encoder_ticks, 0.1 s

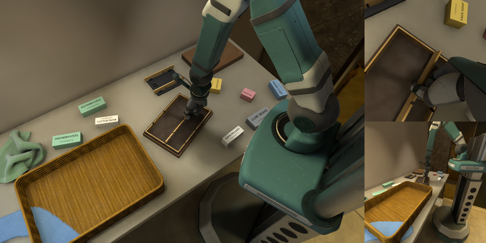R joints 4 35 134 10 98, 408 5 869, 13 59 -80, -17 -78 -60, 0, tips 37 51 119, 20 46 120, 5 40 64. Torso joints 706. Base. Camera 125 486 1704, 30 -46 -84, -84 -55 0
2097,2447,3578,2167,3161,0,37,51,119,20,46,120,5,40,64,706,0,0,2048

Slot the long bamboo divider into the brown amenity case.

2098,2450,3580,2162,3160,0,31,53,118,20,45,119,5,40,64,706,0,0,2048
